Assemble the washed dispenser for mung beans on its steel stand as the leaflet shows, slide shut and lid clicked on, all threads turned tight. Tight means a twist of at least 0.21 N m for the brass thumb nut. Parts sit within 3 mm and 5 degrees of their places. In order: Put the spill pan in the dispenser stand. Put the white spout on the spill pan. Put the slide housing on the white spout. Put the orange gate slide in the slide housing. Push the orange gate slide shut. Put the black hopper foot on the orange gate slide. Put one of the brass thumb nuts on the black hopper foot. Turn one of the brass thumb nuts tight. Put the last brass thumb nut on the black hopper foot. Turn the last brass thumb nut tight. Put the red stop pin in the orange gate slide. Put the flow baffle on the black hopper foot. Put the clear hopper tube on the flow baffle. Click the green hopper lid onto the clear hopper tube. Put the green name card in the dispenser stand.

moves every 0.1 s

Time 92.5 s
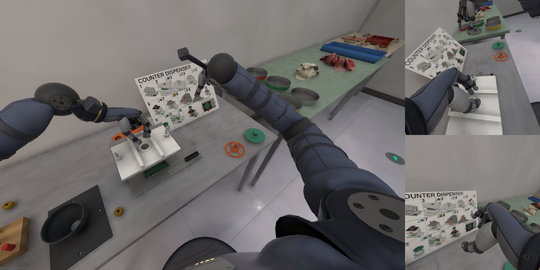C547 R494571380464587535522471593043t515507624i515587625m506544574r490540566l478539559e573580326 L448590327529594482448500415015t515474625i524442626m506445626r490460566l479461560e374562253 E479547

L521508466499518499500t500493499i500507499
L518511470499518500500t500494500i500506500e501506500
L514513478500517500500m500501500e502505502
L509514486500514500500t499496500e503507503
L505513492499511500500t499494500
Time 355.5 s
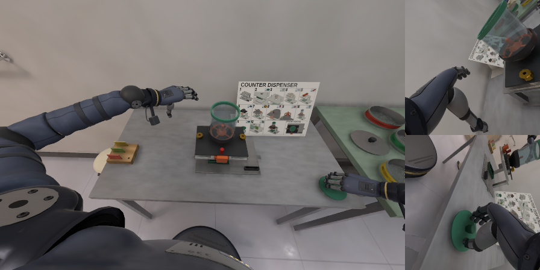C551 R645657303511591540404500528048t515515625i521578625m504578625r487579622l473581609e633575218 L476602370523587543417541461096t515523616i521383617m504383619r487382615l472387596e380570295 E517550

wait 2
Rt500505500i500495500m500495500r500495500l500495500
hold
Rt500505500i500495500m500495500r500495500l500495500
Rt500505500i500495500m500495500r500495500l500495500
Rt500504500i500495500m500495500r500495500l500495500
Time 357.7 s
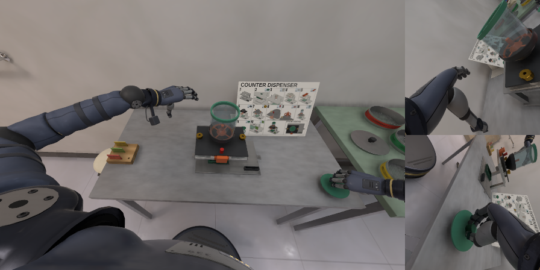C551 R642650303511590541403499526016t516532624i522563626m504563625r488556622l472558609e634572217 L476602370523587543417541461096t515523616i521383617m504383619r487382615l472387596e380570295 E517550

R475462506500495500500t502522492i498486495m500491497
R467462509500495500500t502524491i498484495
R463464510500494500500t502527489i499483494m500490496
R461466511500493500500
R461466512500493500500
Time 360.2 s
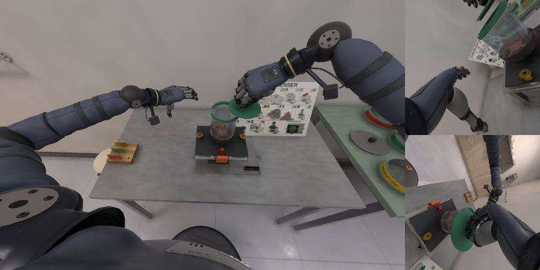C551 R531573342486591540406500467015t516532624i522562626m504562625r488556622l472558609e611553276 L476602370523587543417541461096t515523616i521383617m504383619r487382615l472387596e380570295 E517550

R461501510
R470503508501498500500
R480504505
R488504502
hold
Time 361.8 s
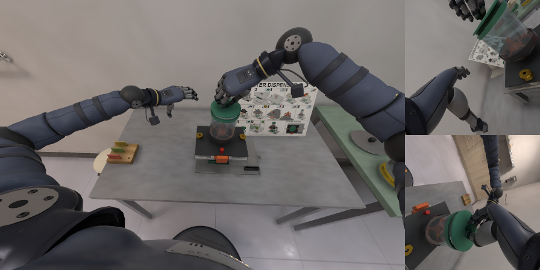C551 R519577345483591537407497464015t516532624i522562626m504562625r488556622l472558609e600554285 L476602370523587543417541461096t515523616i521383617m504383619r487382615l472387596e380570295 E517550

R500505500
R500505500
R500505500
R501505499
R501505499
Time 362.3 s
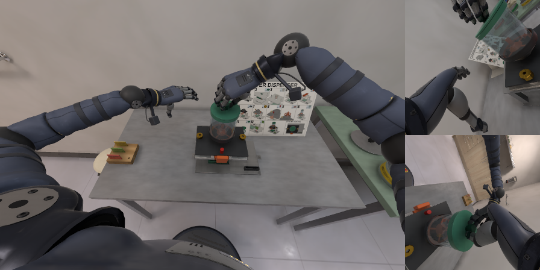C551 R519579345483592536407497464015t516532624i522562626m504562625r488556622l472558609e600556285 L476602370523587543417541461096t515523616i521383617m504383619r487382615l472387596e380570295 E517550

R500507500
R500509500
R501511500
R500512501
R501512501t503528489i499484495m500492497
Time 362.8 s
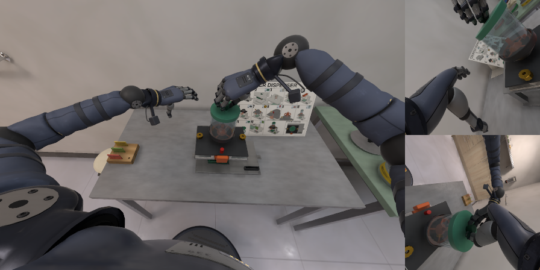C551 R519580346482591537407496464015t515532624i521561625m504562625r488556622l472558609e601557285 L476602370523587543417541462096t515523616i521383617m504383619r487382615l472387596e380571295 E517550

R501512501499500499500
hold
hold
Lt500500501i500500501m500501500
Lt500498502i498503502m500517502r500509503l500499500
Lt501494504i496507504m500552491r500536502l501521510
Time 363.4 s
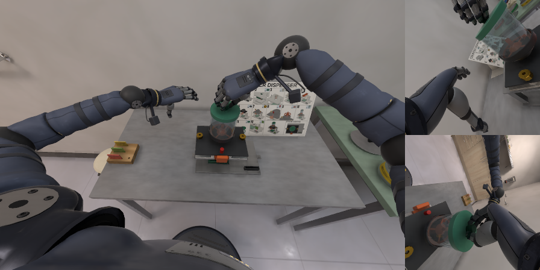C551 R519580346482591537407496464015t514532624i521562626m503563625r488556622l472558609e601557285 L476602370523587543417541462096t515523617i521384618m504387620r487384616l472386595e380571295 E517550

Lt501490505i495510505m501566468r502571477l504556506
Lt500490505i496508504m502551456r502563456l506571479
Lt500494503m502522470r504537455l506550454
Lm501505488l503519460
Lm500501494r500502492l501502484
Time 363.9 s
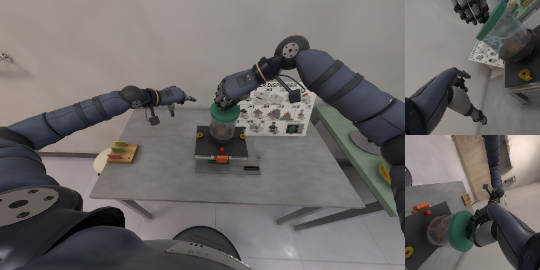C551 R519580346482591537407496464015t514532624i521562626m503563625r488556622l472558609e601557285 L476602370523587543417541462072t515512623i515394623m506456579r490460572l478462564e380571295 E517550

Lm500501495r500500494l501499495
hold
Rt503523492i499487496m501493498 L499501501t500497501i500508502
R500510501t501509498i500495499m500497499 L491503499498497500500t500489501i500518502
R500506501t500499500i500501500m500501500r500501500l500501500 L481506497495494500500t500488501i500517501
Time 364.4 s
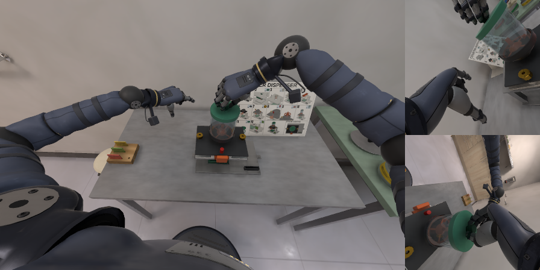C551 R519580345482591537407496464016t514532624i521562626m504563626r488556622l472558609e601557285 L475602370522588542418540460063t515508624i515403625m506457575r490460567l479461560e379570294 E517550

R500503501t500498500i500502500m500502500r500502500l500502500 L468510494493491500500t500488500i500512500
R500500500t500497500i500503500m500503500r500504500l500504500e500496500 L457512490491488500500t500489500i500512500
Rt500496500i500504500m500504500r500505500l500505500e500496500 L452512487490486501500t500488500i500513500
R500499500t500489500i500511500m500510500r500512500l500514500 L451513487491486501500t500487500i500512500
R500492498t501489500i500512500m500510500r500517500l500513501 L451514487491485502500t500489500i500512500
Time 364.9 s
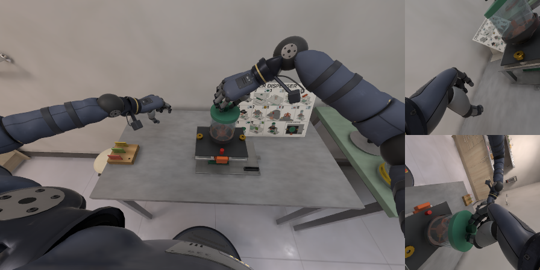C551 R519581345483592536407497464028t514525624i521568626m503569626r488562622l472565609e601557284 L452610363514594532430532437033t515488625i515425625m506457574r490460567l479461559e370558280 E517550

R502483496l500512500 L451515487491484503500t500490500i500512500e490475475
R505479496499502502500i500503500r500508500l501508500e505491497 L452515487492483503500t500491500i500505500e493478478
R508479498497504505500e508492495 L452516487493483503500t500490500i500505500
R517474501496506510500r500501500 L452517488494483504500t500496500i500501500
R526471504495507513500 L453520488494483504500t500496499i501509498m500500499r500500499l500500499
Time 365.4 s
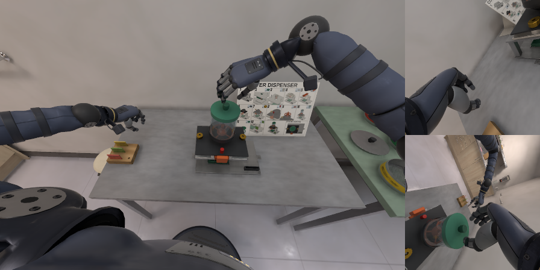C551 R523568344477591534406488470044t515517624i521576626m503576626r487576622l473579610e604552282 L424618356500598521453518414014t515475625i515435626m506457574r490460567l479461559e366544267 E517550

R531472506495507513500 L454521489494484504500t500498500i500502500m500499500l500501500
R531476508496507512500 L454523490494484505500t500495499i500504499l500501500
R526482507498505510500 L455527490494483506500t500487497i501510497m500500498r500499498l500500499
R519487505499503507500 L459529491495483506500t500499500i499500500m500501500r500499500l500499500
R510493503499502503500 L466529493496485506500t500493498i501505498m500500499r500500499l500499499
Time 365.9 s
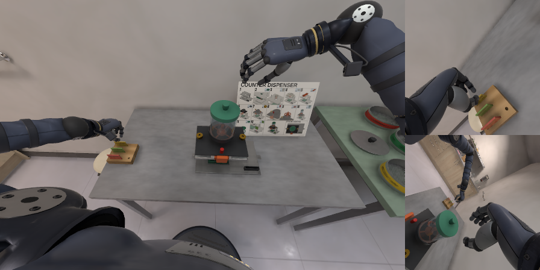C551 R537556347462587532408467481044t515517624i521576626m503576626r487577622l473579610e610554277 L399631349487599508482505402000t516465623i516445623m506457573r490459565l479461559e366541264 E517550

L474527496497487505500t500504502i499492502m500500501r500500501l500500501
L484522498497490504500
L492517499498493504500m500500501r500500501
L497510499499496503500
hold
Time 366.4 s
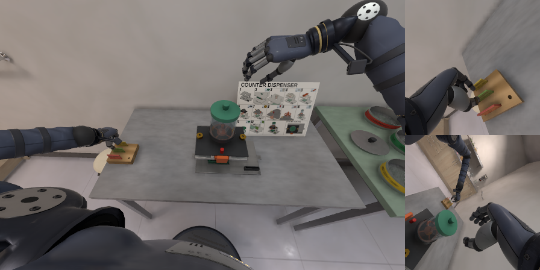C551 R538555348462587532408466482044t515517624i521576626m503576626r487577622l473579610e610554277 L390642347479598501498500400008t515469625i516437625m506456574r490460566l478461559e366546268 E517550

hold
hold
hold
L500501500
L500503499
L499505499500501499500
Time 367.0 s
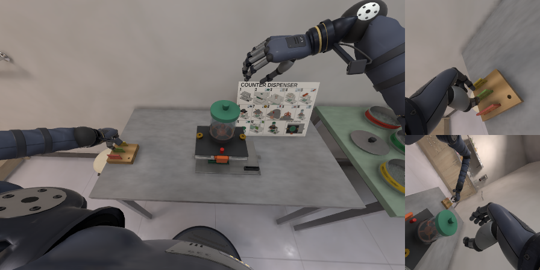C551 R538555348462587532408467482044t515517624i521576626m503576626r487577622l473579610e610554277 L390643347479598501498500400008t515470625i516437625m506456574r490460566l478461559e366546268 E517550

L499505499
L499505499
L499506500
L499506500
L500505500
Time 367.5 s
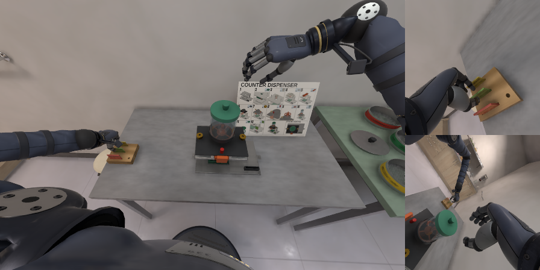C551 R538555348462587532408467482044t515517624i521576626m503576626r487577622l473579610e610554277 L389646347480598501497500400008t515470625i516437625m506456574r490460566l478461559e366547269 E517550

L500505500
L500505500
L500505500
L499505500
L499504500
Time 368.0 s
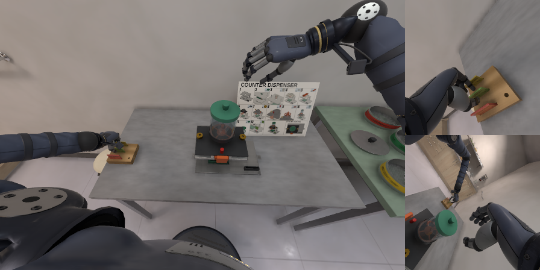C551 R538555348462587532408467482044t515517624i521576626m503576626r487577622l473579610e610554277 L389649347480598501497500400008t515470625i516437625m506456574r490460566l478461559e366549270 E517550

hold
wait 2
Lt500494500i500504501
hold
Lt499494500i500506500
Lt500494500i501508500
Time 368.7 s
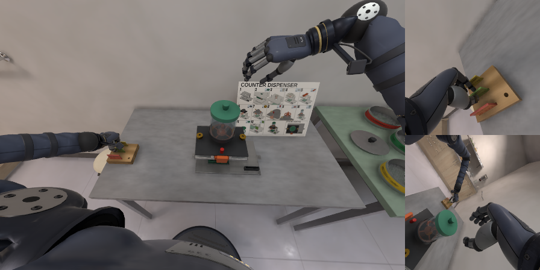C551 R538555348462587532408467482044t515517624i521576626m503576626r487577622l473579610e610554277 L389649347480598501497500400000t515464625i516441626m506456574r490460566l478461559e366549270 E517550

Lt500495500i501507500
Lt500494500i501507499
Lt500496498i501506498
Lt501492497i502510497m500500498r500500498l501500498
L500498500t501491496i502511496m500500497r500500497
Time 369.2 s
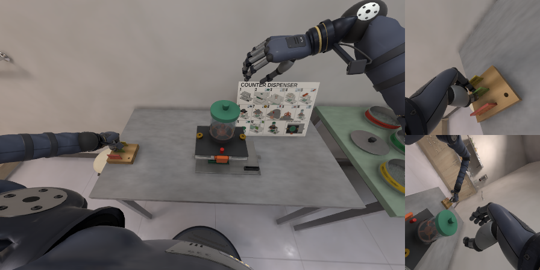C551 R538555348462587532408467482044t515517624i521576626m503576626r487577622l473579610e610554277 L389649347480598501497500400000t515461625i516446626m506456574r490460566l479461559e366549270 E517550

L500492500t501489496m500500497l501499497
L500486500i501511496m500500497r500500497
L500483499m500500497r500500497l501500498
L503481499t501490497m500500497r500500497l500500498
L508477499499501500500
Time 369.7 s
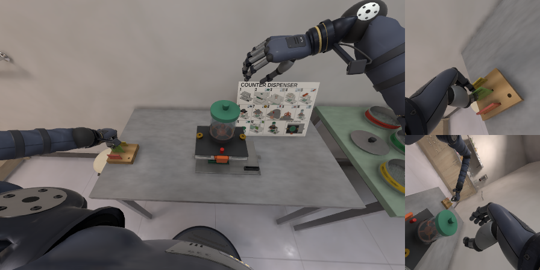C551 R538555348462587532408467482044t515517624i521576626m503576626r487577622l473579610e610554277 L390642347480598501497500400000t515461624i516446626m506456569r490460561l479460555e366545267 E517550

L518472498m500500497r500500497l500500498
L530468496500501500500
L541468494500502500500m500500497r500499497l500499498
L546472492500502500500
L549476490500502500500m500500497l500499498
